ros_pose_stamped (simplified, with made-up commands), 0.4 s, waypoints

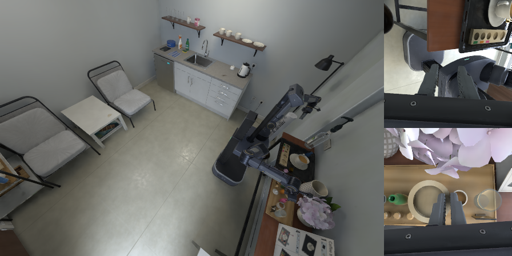R 351 -509 1173, 52 5 -85, 9 -100 -1, 8. L 320 416 1216, 0 -57 -82, 0 -82 57, 31. Base. Camera -260 -1094 2167, -27 55 -79, 83 54 9
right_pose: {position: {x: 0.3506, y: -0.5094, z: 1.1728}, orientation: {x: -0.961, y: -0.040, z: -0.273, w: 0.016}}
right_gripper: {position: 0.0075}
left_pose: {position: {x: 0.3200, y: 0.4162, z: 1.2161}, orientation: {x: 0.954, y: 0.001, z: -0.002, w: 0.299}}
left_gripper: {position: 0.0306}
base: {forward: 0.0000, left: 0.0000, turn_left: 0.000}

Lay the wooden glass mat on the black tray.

right_pose: {position: {x: 0.3741, y: -0.3612, z: 1.1677}, orientation: {x: -0.982, y: 0.064, z: -0.179, w: -0.007}}
right_gripper: {position: 0.0000}
left_pose: {position: {x: 0.3204, y: 0.4163, z: 1.2159}, orientation: {x: 0.954, y: 0.001, z: -0.002, w: 0.300}}
base: {forward: 0.0000, left: 0.0001, turn_left: 0.000}
